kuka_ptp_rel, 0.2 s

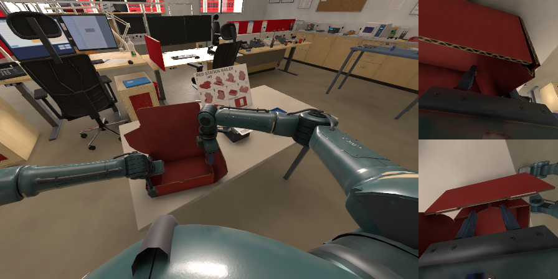R joints 73 31 -84 90 75 -87 -31, 487 -129 83, 0 -1 -100, -100 1 0, 52. L joints 79 32 -109 104 42 -63 87, 502 108 37, 49 -3 -87, 4 100 -1, 53. Torso joints 416. Base. Head -16 43. Camera 108 -23 549, 70 -20 -68, -27 -96 0

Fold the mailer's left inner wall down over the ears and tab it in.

R: GRIP(52.2)
L: PTP_REL {A1 -0.09, A2 0.08, A3 -0.03, A4 0.01, A5 -0.12, A6 0.07, A7 0.01}
L: GRIP(52.3)
